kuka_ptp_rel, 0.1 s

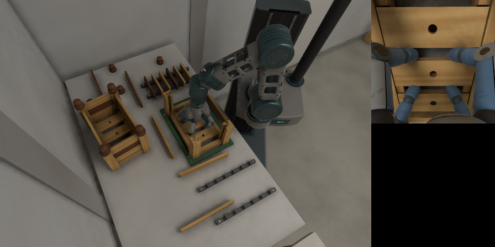R joints 11 73 3 137 0 40 14, 245 -293 40, -1 0 -100, -15 -99 0, 72, tips 0 -45 156, 46 0 157, 0 46 157, -47 0 157. Torso joints 587. Base. Camera 809 -260 979, -51 -7 -86, -15 99 1

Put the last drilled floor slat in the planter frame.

GRIP(77.4)
